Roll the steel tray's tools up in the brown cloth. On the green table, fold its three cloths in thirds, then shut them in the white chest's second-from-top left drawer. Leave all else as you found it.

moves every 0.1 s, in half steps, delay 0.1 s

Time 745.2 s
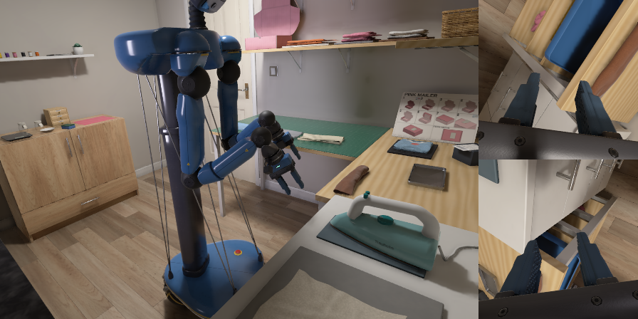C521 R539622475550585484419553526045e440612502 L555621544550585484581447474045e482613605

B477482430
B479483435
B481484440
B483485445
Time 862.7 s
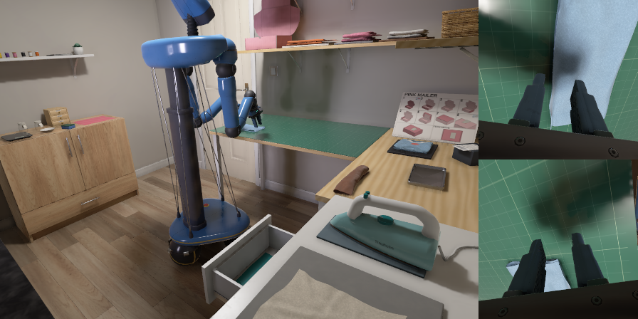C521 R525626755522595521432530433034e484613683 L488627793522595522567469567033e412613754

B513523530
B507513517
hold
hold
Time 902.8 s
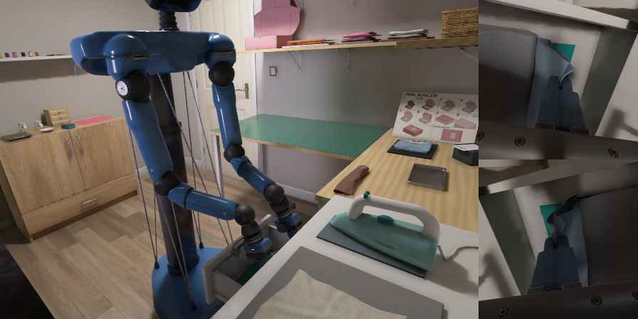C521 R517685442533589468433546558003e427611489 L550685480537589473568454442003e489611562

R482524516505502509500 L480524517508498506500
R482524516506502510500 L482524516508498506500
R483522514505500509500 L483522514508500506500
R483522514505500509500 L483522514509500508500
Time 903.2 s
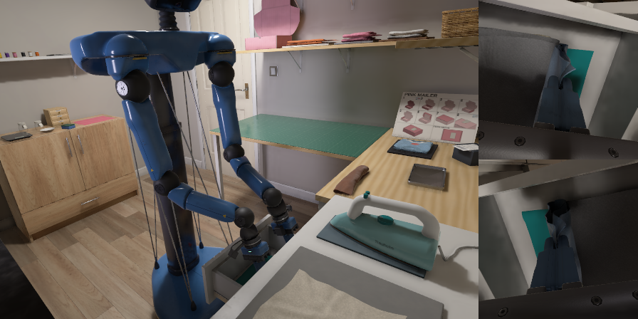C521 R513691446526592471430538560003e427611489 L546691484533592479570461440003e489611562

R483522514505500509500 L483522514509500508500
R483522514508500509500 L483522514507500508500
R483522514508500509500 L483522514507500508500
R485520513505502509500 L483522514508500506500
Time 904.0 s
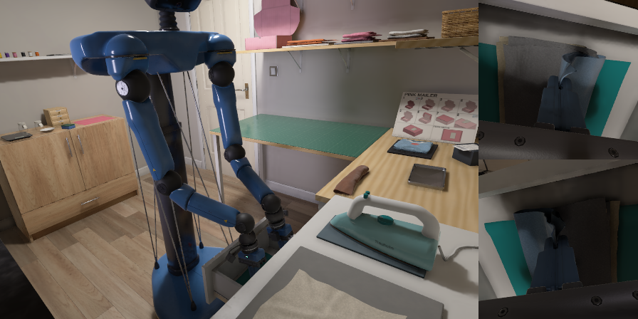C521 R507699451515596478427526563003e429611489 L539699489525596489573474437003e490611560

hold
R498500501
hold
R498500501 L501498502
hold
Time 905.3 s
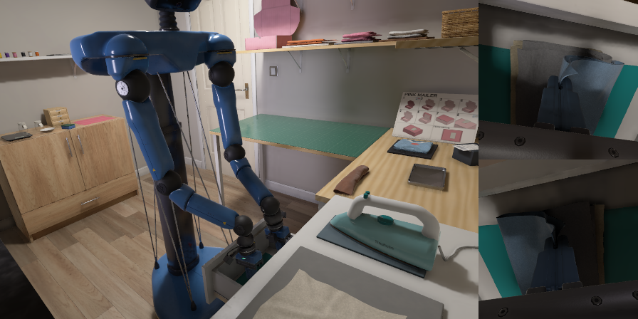C521 R503704454512597481426521564003e428611489 L536704493521597492574479436003e490611560

R486516512504500505500 L485516513504500505500
R488512510 L488512510
R488512510 L489512509
R488512510 L488512510501500502500
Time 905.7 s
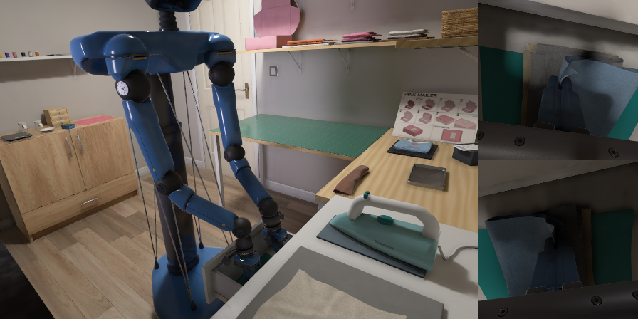C521 R500707457509598483425518564003e428611489 L533707495519598494575482436003e489611561

R489512509501500502500 L488512510
R488512508 L489512509
L494508508
R497502503
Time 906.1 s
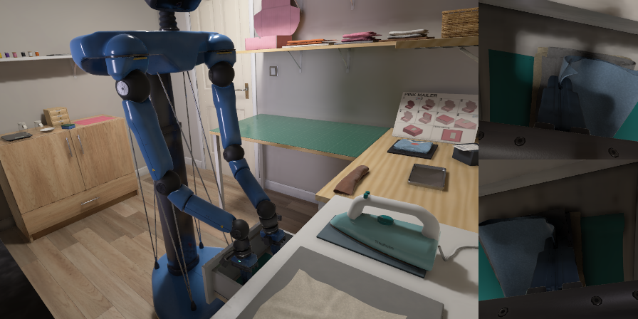C521 R498710459509598483425517564003e427611490 L531710497518598494575482436003e489611562

L500498500
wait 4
R502498499
hold
hold
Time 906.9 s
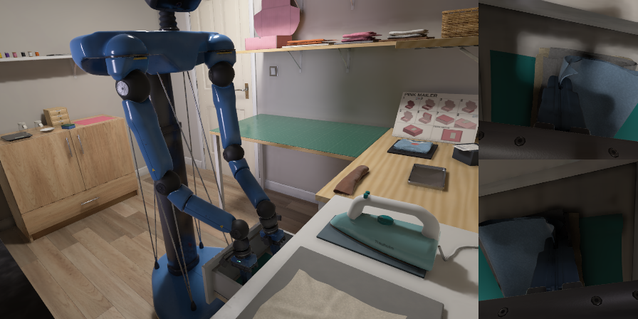C521 R498710459509598483425517564003e427611490 L531710497518598494575482436003e488611562

hold
R498500501501500502510 L498500501501500502510
R498500501501500502509 L498500501501500502509
R500500500501500502500 L500500500501500502500
R500498500501500502510 L498500501503500503512
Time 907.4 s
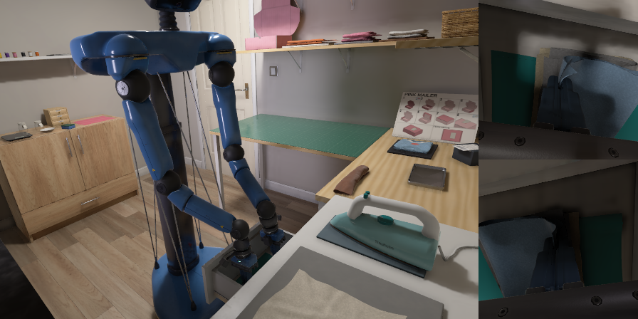C521 R497710459508598484425516564013e428611490 L531710497517598495575483436013e489611561

R496498501503500503500 L498500504503500503500
R492500499504500505518 L500500506504500505518
R493500498504500505500 L499500508504500505500
R492500499505500506500 L499500508504500505500
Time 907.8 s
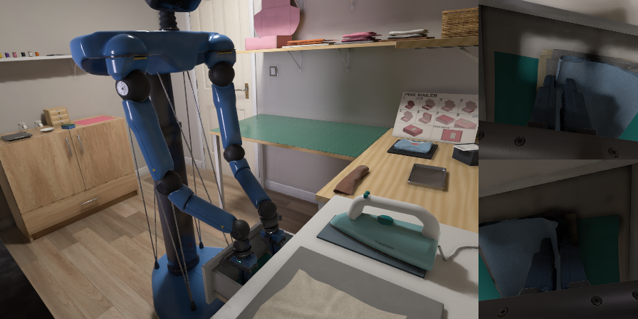C521 R496710459505599486425513564018e428611489 L531710498514599497575487435023e489611561

R490500504507500508500 L495500510505500506500
R487500506507500508500 L494498511507500508500
R485500507507500508500 L492500512507500508500
R485500507507500508500 L491500513507500508500
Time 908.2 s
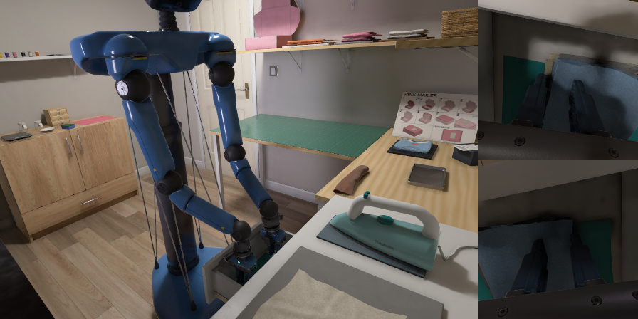C521 R494710459501600490424507565030e429611489 L530710500510599501576493435030e490611560

R485500507507500508500 L491500513508500509500
R485502507507500508500 L489500512508500509500
R487502506507500508500 L489500512507500508500
R488500508507500508500 L492500512505500506500
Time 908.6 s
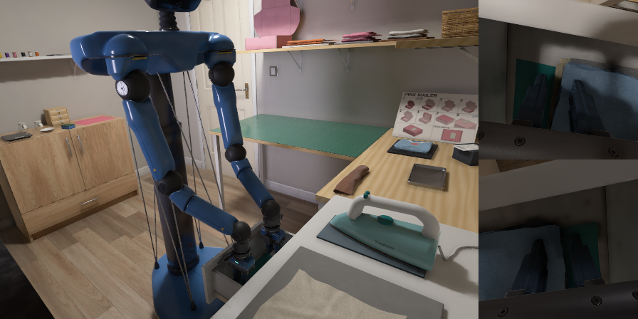C521 R491710461495600495424499565030e430611488 L528710503504600506576501435030e491611559

L495500507504500505500
hold
hold
R503480497499500498500 L503482497499500498500
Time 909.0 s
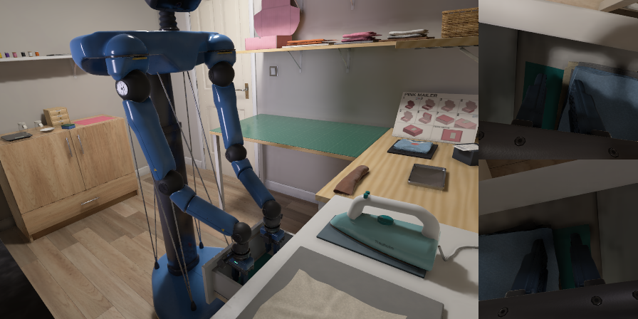C521 R490710462492600498424495565030e431610488 L526710505501600509576506435030e491610559

R506462495497500497500 L508462493497500497500
R506454492497500497500 L509454495496500495500
R506452492497500497500 L509450495496500495500
R506444492495500494500 L509444495495500497500
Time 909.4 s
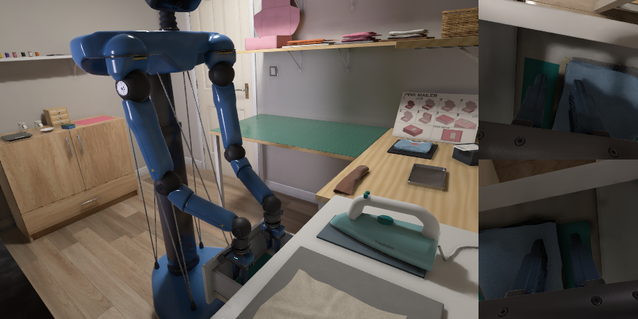C521 R491704461494600497424497565030e427611489 L528703504503600507576503435030e489611562

R506438492495500491503 L509438495493500495503
R506432492495500491500 L509432498492500494500
R503428492495500491504 L509428498492500494505
R503428492495500491500 L509428498492500494500
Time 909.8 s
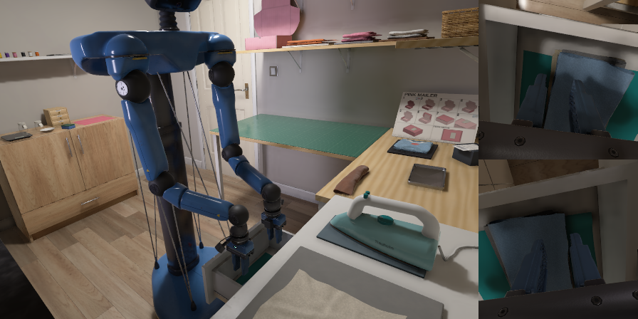C521 R492688459500600493424505565034e419613492 L530688503507600501576495435030e485613570

R503430492495500491500 L509430498492500494506
R502430490495500491500 L509430498492500494500
R501428489495500491500 L508428501492500494500
R498426491494500490503 L510426505492500491500
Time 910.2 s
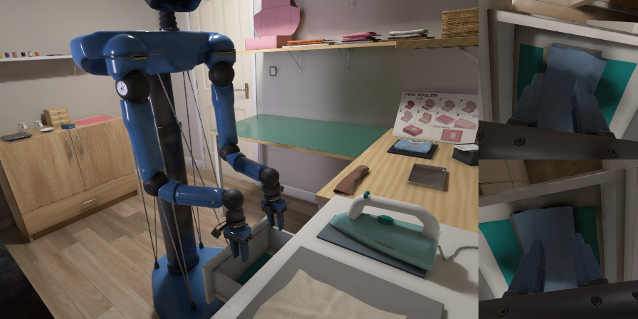C521 R493672457507599489424513564034e414613494 L532672502512599495575488435036e482613574

R495426491492500488500 L509428508491500489500
R491426489491500487500 L509428511488500489500
R488426489490500488500 L508426512487500488500
R488426489490500488500 L508426512488500486500
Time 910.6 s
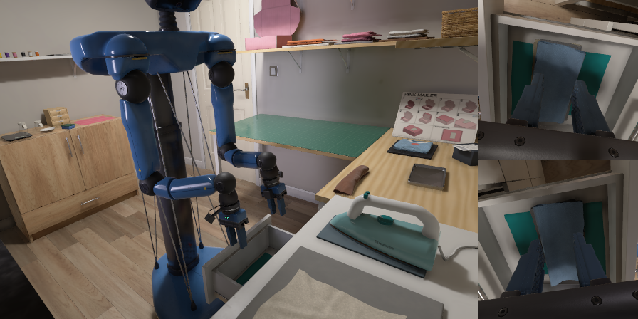C521 R492658455516597484426522563037e410613496 L533658504519597488574478437036e480613578

R489426491491500487500 L509426513490500488500
R489426491491500487500 L510426512488502489500
R490426488490498488500 L508426512488502489500
R490426488488498486500 L508426512490500488500
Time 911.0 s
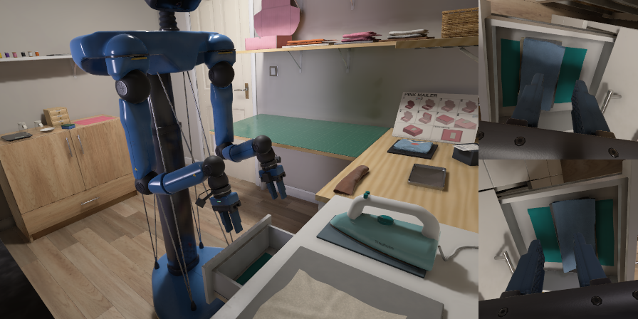C521 R489641453525594477429534561037e406613498 L535641507527594478571465439036e477613582

R488426489490500485500 L510424512490500488500
R489426491491500487500 L508424512488500489500
R489430491492500488500 L506430510488500489500
R495458494493500492500 L505458506
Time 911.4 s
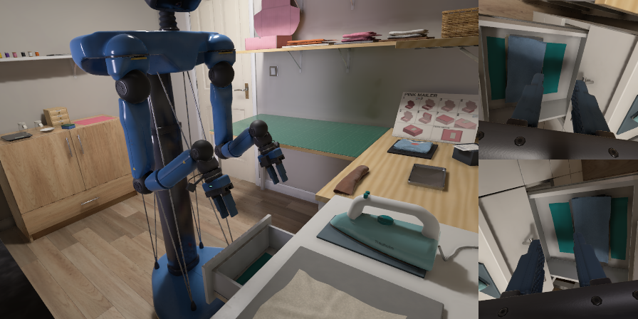C521 R486624450535589470433546557037e404613499 L537624509535589470567454442036e476613583

R500486497
hold
L500500500
B499501500
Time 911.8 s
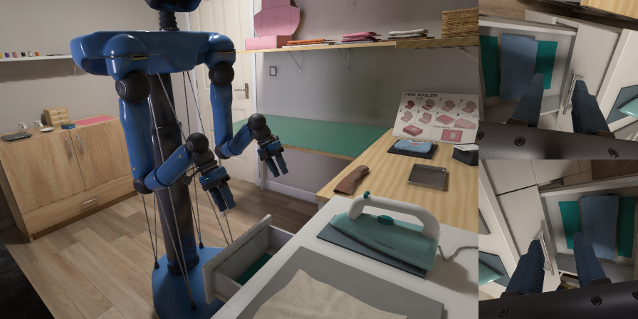C521 R486619449538586467434550556037e404613499 L538619510538587468566450444036e477613582

B496504500
B489510500
B481517500
L500498506499500498500 B474524501
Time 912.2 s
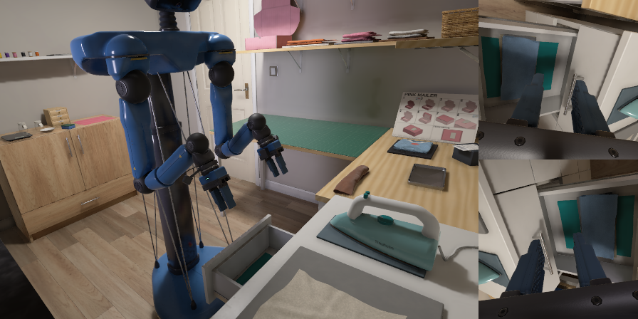C521 R485619453538587468434550556037e403613505 L537619514538587468566451443036e476613588

L499498508 B469528501
B466531500
B465532500
B465532500
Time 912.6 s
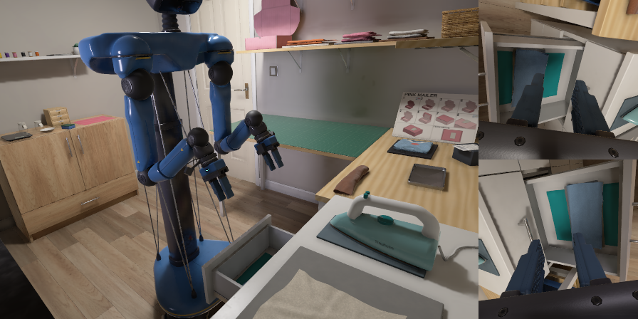C521 R483619470538586467434550556037e402613519 L535619531538587468566450444036e474613603

B466531501
B469528501
B475523500
B481517500
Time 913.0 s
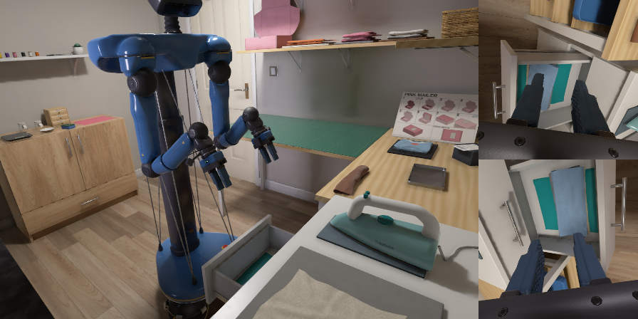C521 R481619490538586467434550556037e399613539 L533619551538587468566450444036e471613623

B488511500
hold
hold
hold
